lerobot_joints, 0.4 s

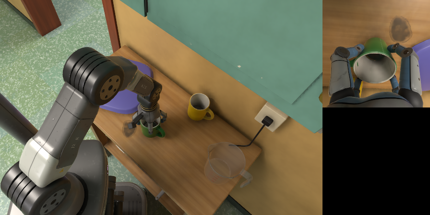R joints -51 46 105 0 28 -44, 262 295 74, 0 0 -100, -8 100 0, 71, tips 0 -42 123, 39 0 123, 0 42 123, -47 0 123. Torso joints 330. Camera 276 -121 918, 3 49 -87, 100 -3 2
{"j1.pos": -50.5, "j2.pos": 46.4, "j3.pos": 105.5, "j4.pos": 0.3, "j5.pos": 27.8, "j6.pos": -44.1, "grip.pos": 56, "thumb_x.pos": 0.0, "thumb_y.pos": -42.2, "thumb_z.pos": 122.9, "index_x.pos": 39.3, "index_y.pos": 0.0, "index_z.pos": 122.9, "middle_x.pos": 0.0, "middle_y.pos": 42.2, "middle_z.pos": 123.0, "ring_x.pos": -46.7, "ring_y.pos": 0.0, "ring_z.pos": 122.9, "t1.pos": 330.3}

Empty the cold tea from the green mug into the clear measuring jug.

{"j1.pos": -50.3, "j2.pos": 43.3, "j3.pos": 106.2, "j4.pos": 0.3, "j5.pos": 30.2, "j6.pos": -44.4, "grip.pos": 44, "thumb_x.pos": 0.0, "thumb_y.pos": -4.9, "thumb_z.pos": 107.2, "index_x.pos": -9.1, "index_y.pos": 0.0, "index_z.pos": 95.7, "middle_x.pos": 0.0, "middle_y.pos": -7.8, "middle_z.pos": 97.0, "ring_x.pos": 5.5, "ring_y.pos": 0.0, "ring_z.pos": 98.9, "t1.pos": 330.4}
